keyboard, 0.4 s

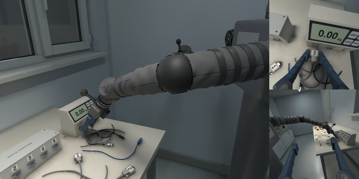R 215 200 1005, -44 10 -89, -89 3 45, 124. L -230 439 746, -53 81 24, 41 0 91, 30. Camera 1290, -1 33 94, 100 3 0

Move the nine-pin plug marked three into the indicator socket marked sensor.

L> a2 f1 w1 x30
